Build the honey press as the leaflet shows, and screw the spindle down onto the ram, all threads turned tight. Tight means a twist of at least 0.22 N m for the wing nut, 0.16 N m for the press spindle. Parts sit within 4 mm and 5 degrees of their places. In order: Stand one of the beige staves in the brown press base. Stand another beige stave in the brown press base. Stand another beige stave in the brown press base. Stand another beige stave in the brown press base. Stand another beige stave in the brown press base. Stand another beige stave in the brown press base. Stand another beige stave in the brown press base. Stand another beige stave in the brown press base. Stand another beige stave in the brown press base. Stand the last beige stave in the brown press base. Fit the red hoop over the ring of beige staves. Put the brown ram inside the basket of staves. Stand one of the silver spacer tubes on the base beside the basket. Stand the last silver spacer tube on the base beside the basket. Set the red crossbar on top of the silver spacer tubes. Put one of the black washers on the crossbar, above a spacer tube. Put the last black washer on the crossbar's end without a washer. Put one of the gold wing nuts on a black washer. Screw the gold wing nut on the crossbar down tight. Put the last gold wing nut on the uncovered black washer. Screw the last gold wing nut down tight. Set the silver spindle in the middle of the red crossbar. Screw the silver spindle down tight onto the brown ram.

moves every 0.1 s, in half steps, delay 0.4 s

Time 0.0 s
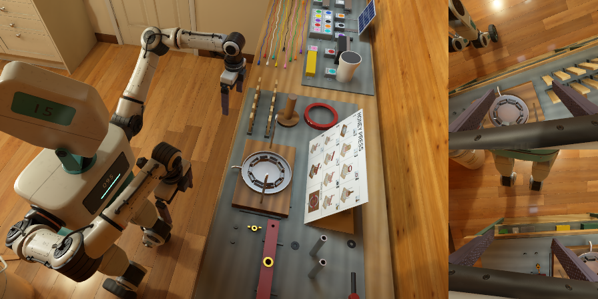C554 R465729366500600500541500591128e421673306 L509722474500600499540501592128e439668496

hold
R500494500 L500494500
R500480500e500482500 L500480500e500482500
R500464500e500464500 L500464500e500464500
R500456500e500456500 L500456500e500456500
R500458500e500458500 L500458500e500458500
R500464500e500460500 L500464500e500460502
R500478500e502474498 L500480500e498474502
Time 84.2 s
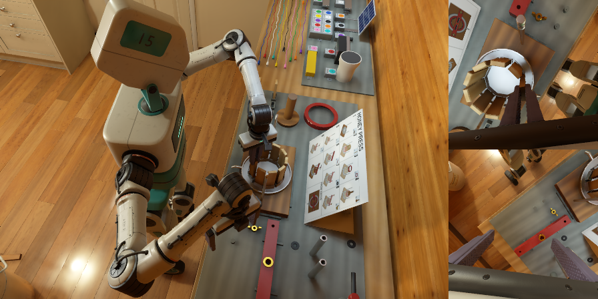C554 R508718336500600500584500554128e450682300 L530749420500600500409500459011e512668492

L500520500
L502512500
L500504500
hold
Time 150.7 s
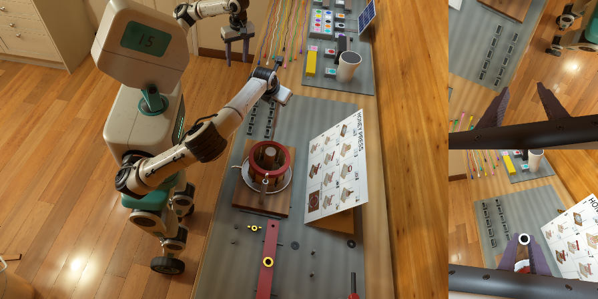C554 R555714464536582545578500437021e491652370 L514718529500600500407500464062e458685566

R500572500
R500556500498500500523
R500538500
R500524500
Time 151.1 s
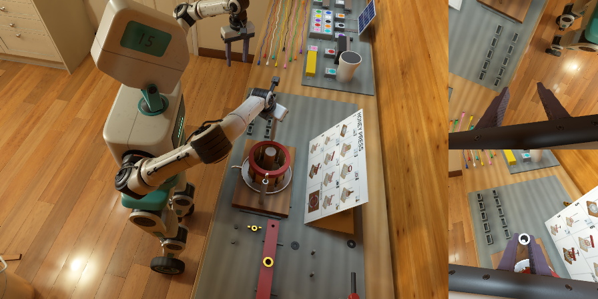C554 R555734464536582545578501437021e494656372 L514718529500600500407500464062e458684566

R500512500
hold
hold
hold
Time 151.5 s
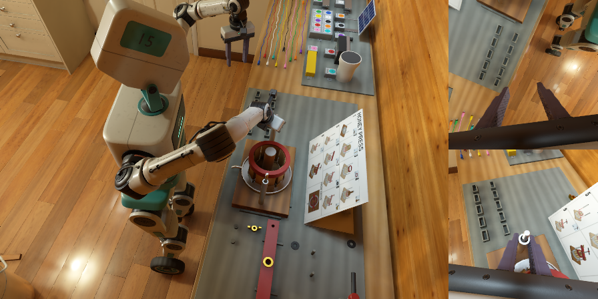C554 R555747464536582545578500437021e496659375 L514718529500600500407500464062e458684566

hold
hold
R495490495
R489476488
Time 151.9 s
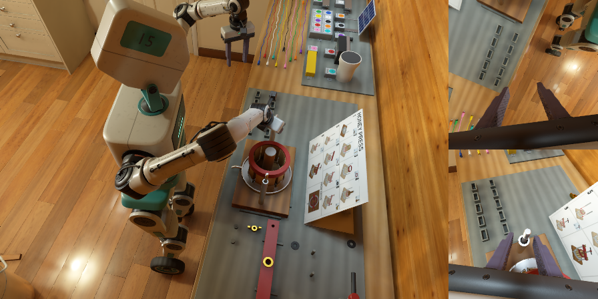C554 R555749464536582544578500437044e497660376 L514718529500600500407500464062e458684566

R483458477
R477444470500500500524
R489442468
R506450462
R522468442
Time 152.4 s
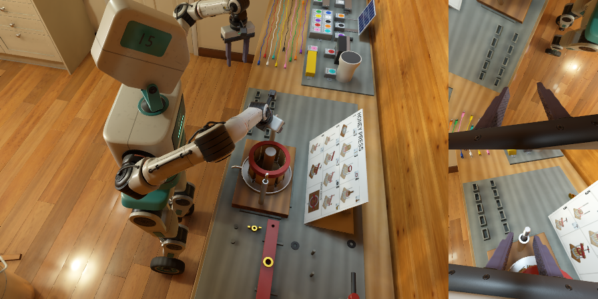C554 R553745462536582544578500437044e496658374 L514718529500600500407500464062e458684566

R531486419
R527502404498496502500
R522512399493494506500e498530427
R518518398490492509500e496530437
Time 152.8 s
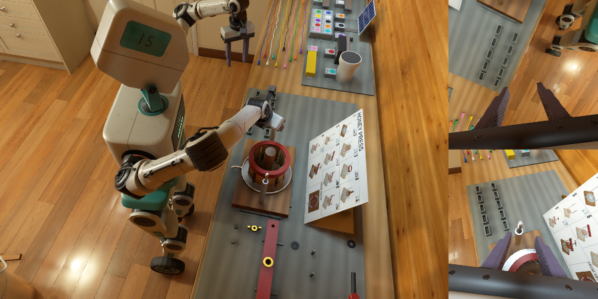C554 R552733454536582544578500437063e491653364 L514718529500600500407500464062e458684566

R513522396488488509500e495532444
R507526396486488509500
R503528395486488509500
R499530396486488509500
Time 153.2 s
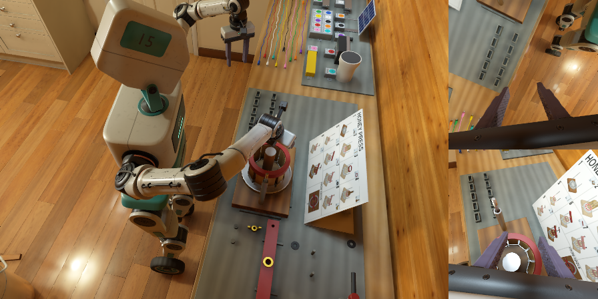C554 R558734435533584544579500439068e491659348 L514718529500600500407500464062e458685566

R497530396483488508500
R491532397483486508500
R489532396483486508500e485514471
R485534397483488508500e484510473
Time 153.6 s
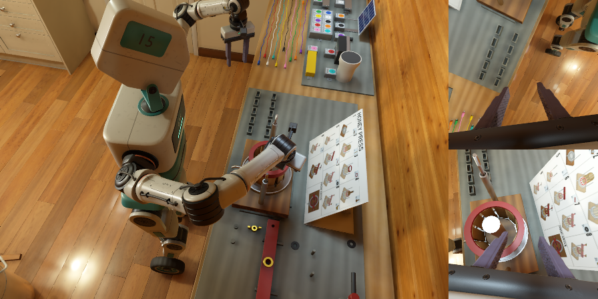C554 R560740409522590537585500448068e490666335 L514718529500600500407500464062e458685566

R481534400485488507500e483514471
R477538401485488507500e482526465
R475538399483488506500e481532463
R472538402483488506500e480528466
